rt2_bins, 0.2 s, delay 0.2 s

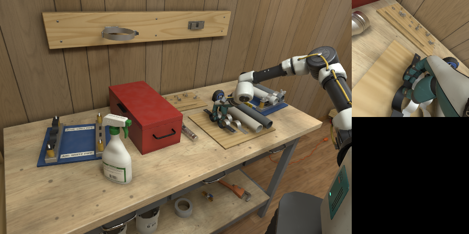R 492 -509 40, 0 0 -100, 84 -54 0, 15, tips 15 29 125, 24 59 126, 7 60 126, -10 40 66, -22 39 60. Base. Camera 301 514 666, 32 -78 -53, -90 -43 8

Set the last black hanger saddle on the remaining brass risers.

0 128 128 128 128 128 128 254 129 134 126 128 125 127 128 125 127 128 128 127 129 128 127 128 128 128
